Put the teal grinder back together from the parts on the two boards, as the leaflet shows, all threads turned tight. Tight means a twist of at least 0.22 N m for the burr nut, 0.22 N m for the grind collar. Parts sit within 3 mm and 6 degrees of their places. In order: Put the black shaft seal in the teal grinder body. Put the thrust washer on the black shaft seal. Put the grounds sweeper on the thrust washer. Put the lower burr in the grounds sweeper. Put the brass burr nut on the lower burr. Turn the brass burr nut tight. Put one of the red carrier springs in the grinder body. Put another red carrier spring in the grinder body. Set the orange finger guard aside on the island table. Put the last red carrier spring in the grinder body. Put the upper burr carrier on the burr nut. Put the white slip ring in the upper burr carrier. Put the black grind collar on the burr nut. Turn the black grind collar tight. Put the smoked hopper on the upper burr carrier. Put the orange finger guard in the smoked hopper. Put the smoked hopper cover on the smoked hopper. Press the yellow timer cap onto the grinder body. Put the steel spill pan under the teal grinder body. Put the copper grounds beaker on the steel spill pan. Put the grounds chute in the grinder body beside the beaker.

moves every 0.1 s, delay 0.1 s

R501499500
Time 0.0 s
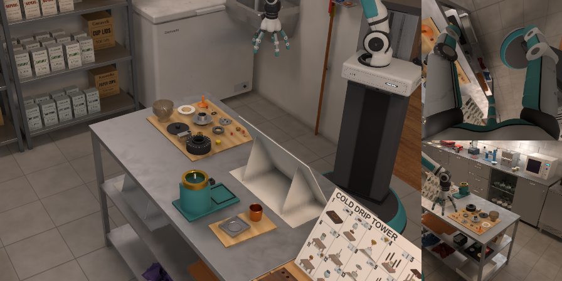C533 R577765871500600500581500441158t500410647i585472647m553573647r447573647l415472647e660654837

R501499499500514500500t500504500i496501500m498497500r502497500l504501500
R501500499500535500500t500507500i493502500m496494500r504494500l507502500
R501500499500548500500t500510500i491503500m494492500r506492500l509503500
R500499500500552500500t500510500i491503500m494492500r506492500l509503500
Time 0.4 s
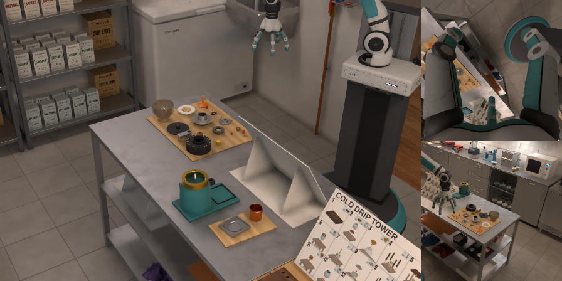C533 R577765871500600500556500417153t500416647i580474647m550568647r450568647l420474647e660654837

R500499500500553500500t500509500i490503500m494492500r506492500l510503500
R501500499500553500500t500506500i490504500m494491500r506491500l510504500
R501500499500552500500t500505500i490504500m494491500r506491500l510504500
R501499500500552500500t500505500i490504500m494491500r506491500l510504500
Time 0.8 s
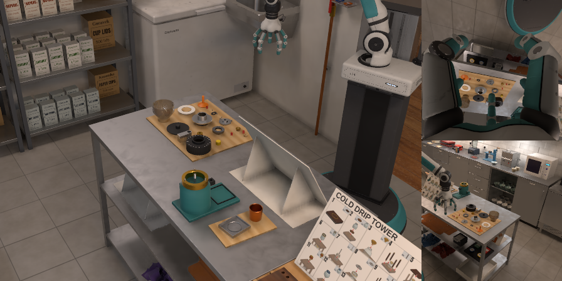C533 R577765871500600500479500402128t500426647i568478647m542558647r458558647l432478647e660654837

R501499500500552500500t500506500i490503500m493491500r507491500l510503500
R501499499500552500500t500507500i489503500m493491500r507491500l511503500
R500499499500552500500t500508500i489503500m493491500r507491500l511503500
R500499500500553500500t500509500i489503500m493491500r507491500l511503500
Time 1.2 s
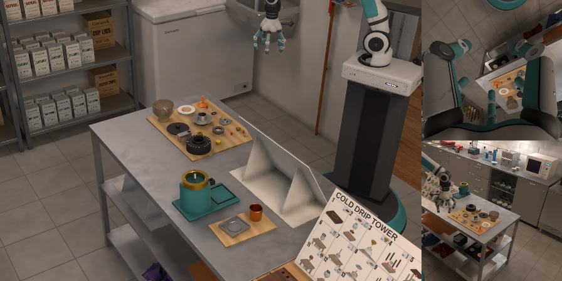C533 R577765871500600500416500446106t500434647i556482647m534547647r466547647l444482647e660654837

R501499500500553500500t500509500i489504500m493491500r507491500l511504500
R501500500500552500500t500509500i489504500m493491500r507491500l511504500
R501500499500550500500t500509500i489504500m493490500r507490500l511504500
R501499499500532500500t500510500i489504500m493490500r507490500l511504500
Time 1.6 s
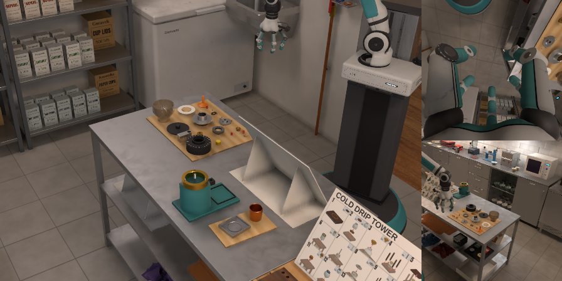C533 R577765871500600500403500522081t500445647i543486647m526537647r474537647l457486647e660654837

R501499499500512500500t500510500i494502500m497495500r503495500l506502500
Rt500511500i494502500m497495500r503495500l506502500
Rt500511499
Rt500506500
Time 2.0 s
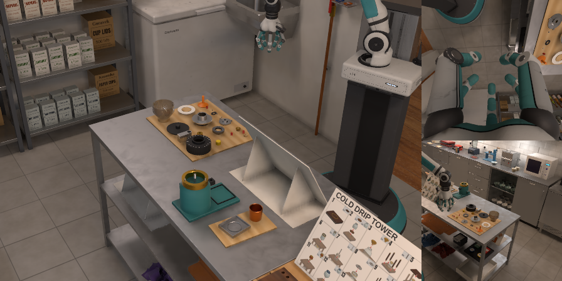C533 R577765871500600500409500541060t500458647i534489647m521529647r479529647l466489647e660654837

Rt500506500
R501499500t500504499i494502498m496495498r504495498l506502498
Rt500503500i500500499m500500499r500500499l500500499
R501498499
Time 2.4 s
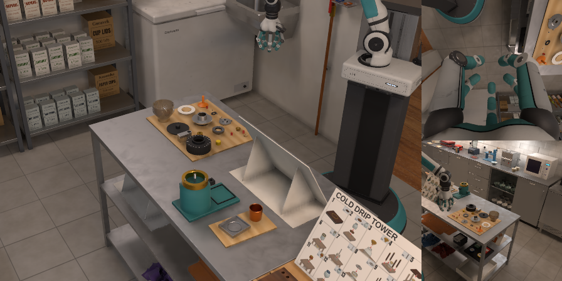C533 R577765871500600500409500541049t500466646i530490646m519526646r481525646l470490646e660654837

Rl497499501
Ri501499501
R501500500
B500499500
B499496500
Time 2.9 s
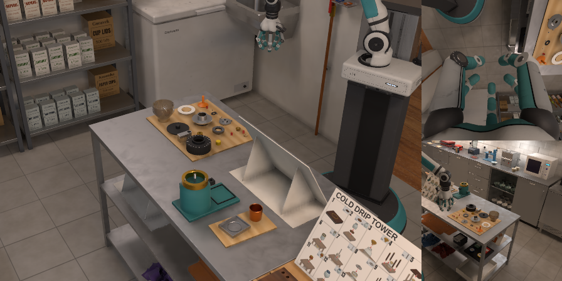C533 R577765871500600500409500541052t500466647i532489647m520527646r480527646l467490647e660654837

B499491500
B498486500
B497481500
B496476500
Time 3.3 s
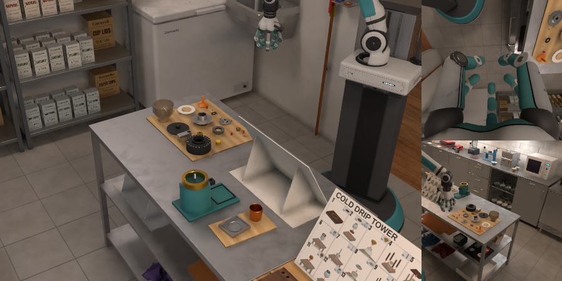C533 R574765874500600500409500541052t500466647i532489647m520527646r480527646l467490647e657654839

B496471500
B495467500
B494463500
B494460500
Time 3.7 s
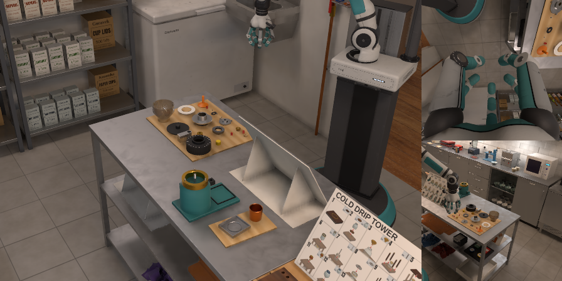C533 R564765883500600500409500541052t500466647i532489647m520527646r480527646l467490647e649654848

B494456500
B493452500
B492449501
B492446501
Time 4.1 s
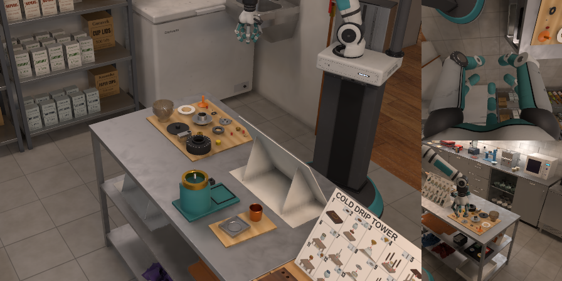C533 R550765897500600500409500541052t500466647i532489647m520527646r480527646l467490647e635654862

B492444500
B491442500
B491441500
B491440500
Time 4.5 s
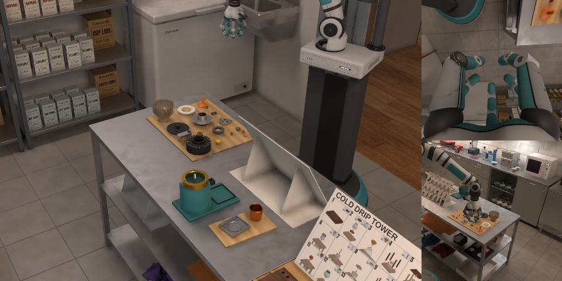C533 R532765915500600500409500541052t500466647i532489647m520527646r480527646l467490647e617654879

B491439500
B491439500
B491439500
B490439500
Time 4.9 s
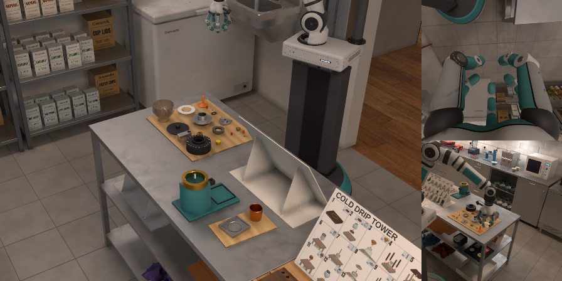C533 R512765934500600500409500541052t500466647i532489647m520527646r480527646l467490647e598654898

B491440501
B491441501
B491443500
B492445500
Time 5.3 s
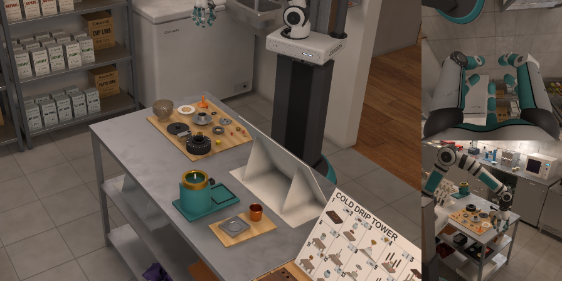C533 R493765953500600500409500541052t500466647i532489647m520527646r480527646l467490647e579654917

B492448500
B492451500
B493454500
B494457500
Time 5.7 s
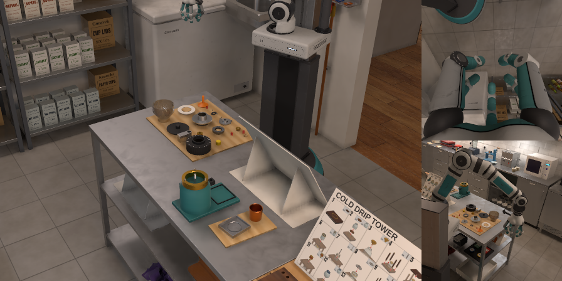C533 R477765969500600500409500541052t500466647i532489647m520527646r480527646l467490647e563654933

B494461500
B495466500
B496470500
B496474500
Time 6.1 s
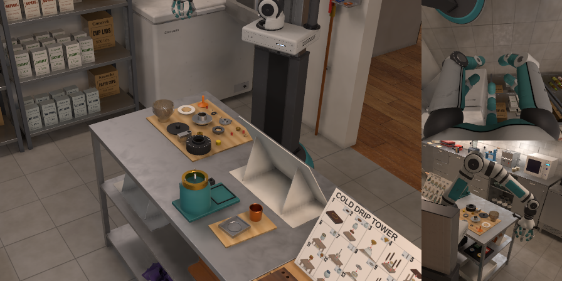C533 R465765980500600500409500541052t500466647i532489647m520527646r480527646l467490647e550654946

B497478500
B498483500
B498489500
B499494500
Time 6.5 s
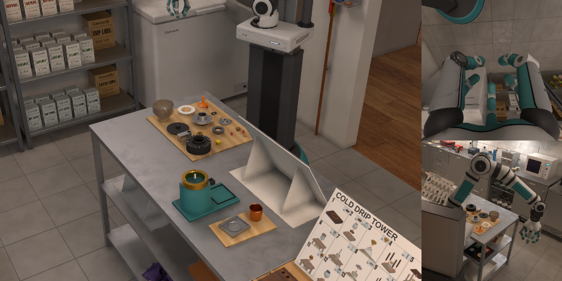C533 R459765987500600500409500541052t500466647i532489647m520527646r480527646l467490647e543654952

B499497501
B499497505
B497494511
B495490517
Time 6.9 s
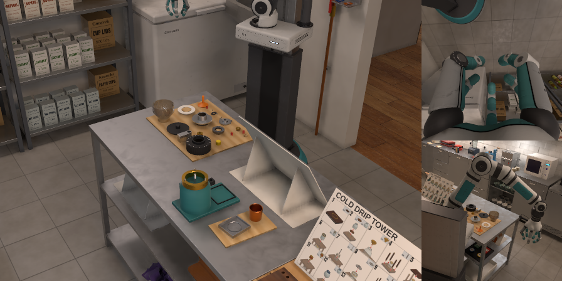C533 R458765986500600500408500540052t500466647i532489647m520527646r480527646l467490647e542654954

B493486523
B492482529
B491478535
B490475541
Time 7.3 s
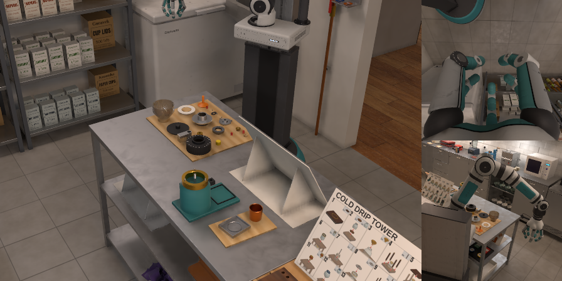C533 R452765983500600500405500533052t500466647i532489647m520527646r480527646l467490647e538654957

B488472547
B487469552
B486465556
B485462561
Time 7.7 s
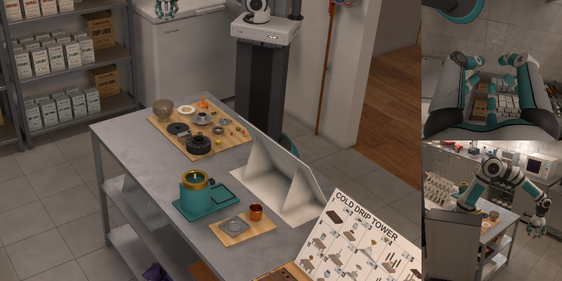C533 R441765975500600500402500518052t500466647i532489647m520527646r480527646l467490647e531654961

B484460565
B483458569
B482455573
B482453576
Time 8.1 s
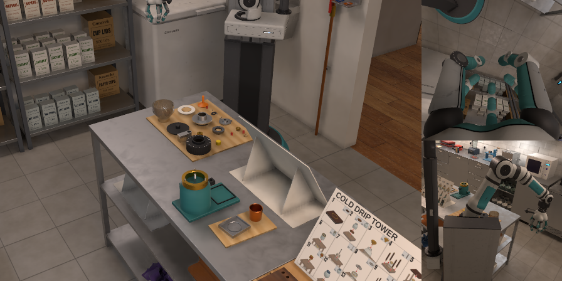C533 R429765962500600500400500498052t500466647i532489647m520527646r480527646l467490647e520654966

B482451578
B481450580
B480449582
B480449584
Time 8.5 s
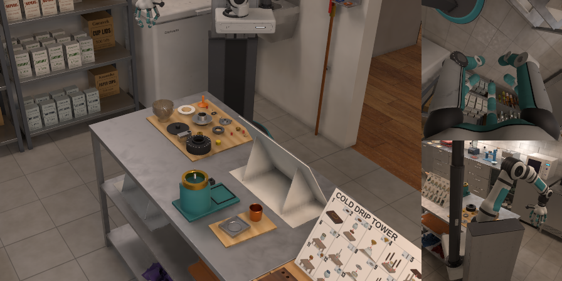C533 R417765943500600500403500474052t500466647i532489647m520527646r480527646l467490647e505654969

B481448585
B481448584
B480448584
B480448584
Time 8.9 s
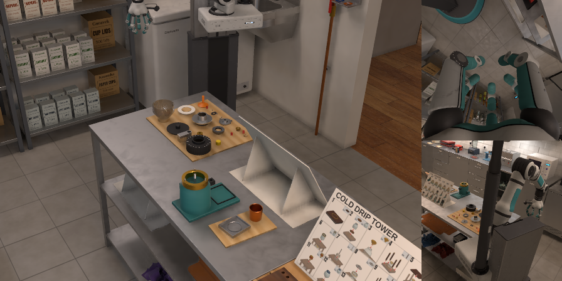C533 R411765921500600500413500450052t500466647i532489647m520527646r480527646l467490647e489654968

B481449583
B481450581
B481451578
B482453576
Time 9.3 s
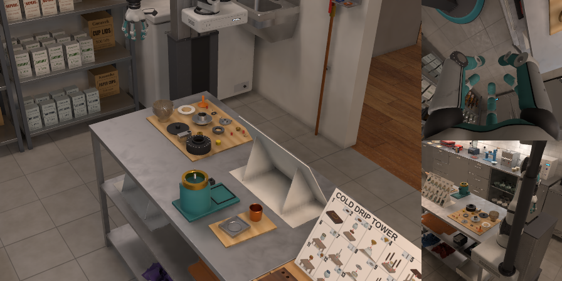C533 R410765898500600500428500430052t500466647i532489647m520527646r480527646l467490647e474654964

B483455573
B483457570
B484460566
B485462562
